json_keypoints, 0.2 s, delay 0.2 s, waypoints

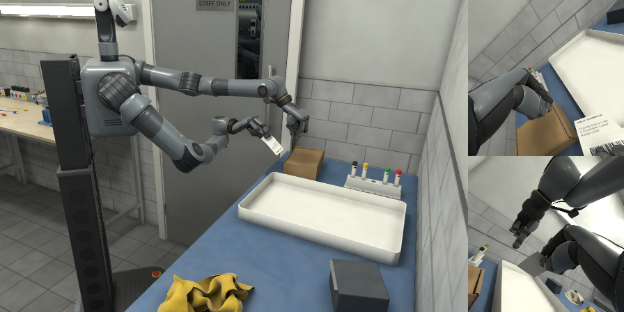R 601 -129 198, 54 -69 -49, 22 -44 87, 0, tips 17 40 123, 24 53 125, 6 53 125, -14 43 56. L 717 -170 197, 4 -6 -100, -72 69 -7, 0, tips 16 -39 123, 24 -50 124, 6 -44 68, -13 -41 61. Base. Camera 114 -1320 639, 27 88 -38, 96 -28 2
{"right": {"points": [536.5, -46.2, 256.0, 599.0, -124.4, 189.0, 603.4, -133.2, 206.4], "thumb": [16.9, 40.3, 122.8], "index": [24.0, 52.7, 124.6], "middle": [5.6, 53.0, 124.5], "ring": [-13.6, 43.2, 56.5]}, "left": {"points": [713.0, -162.2, 316.8, 710.1, -162.7, 196.4, 724.5, -176.5, 197.8], "thumb": [15.6, -39.3, 122.5], "index": [23.7, -49.8, 124.3], "middle": [5.6, -43.8, 68.4], "ring": [-13.3, -41.3, 61.3]}, "base": [0.0, 0.0, 0.000]}

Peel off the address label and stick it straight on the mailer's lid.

{"right": {"points": [541.3, -45.4, 254.4, 603.3, -123.6, 187.0, 607.9, -132.4, 204.4], "thumb": [18.7, 49.4, 119.8], "index": [23.2, 45.7, 121.8], "middle": [5.6, 49.5, 123.0], "ring": [-13.4, 42.4, 56.4]}, "left": {"points": [715.8, -162.0, 314.1, 713.5, -162.3, 193.7, 728.0, -176.0, 195.1], "thumb": [16.6, -41.6, 121.9], "index": [23.6, -46.8, 123.2], "middle": [5.6, -43.8, 69.0], "ring": [-13.3, -41.3, 61.4]}, "base": [122.0, 5.3, 0.092]}
